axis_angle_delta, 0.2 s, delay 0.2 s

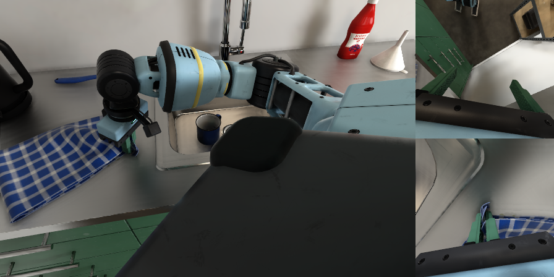R 514 -258 186, 18 4 -98, -20 98 1, 7. L 416 344 441, 0 0 -100, 0 100 0, 110. Camera 142 -66 608, 39 -56 -73, -82 -57 0

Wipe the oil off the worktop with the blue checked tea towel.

right position: -1.7 4.2 -0.4; rotation: -0.30 0.95 0.01 0.6; gripper: 0.5
left position: 0.0 0.0 0.0
